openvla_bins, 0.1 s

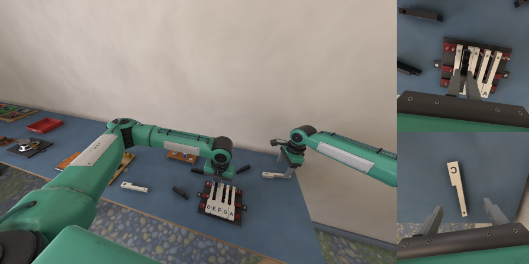R 429 177 669, 0 79 61, 10 -61 79, 80. L 80 225 578, 0 79 61, 96 18 -23, 11. Base. Camera 624, 0 -79 -61

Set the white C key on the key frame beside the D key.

128 130 130 128 128 128 186 128 130 129 128 128 128 0 128 128 128
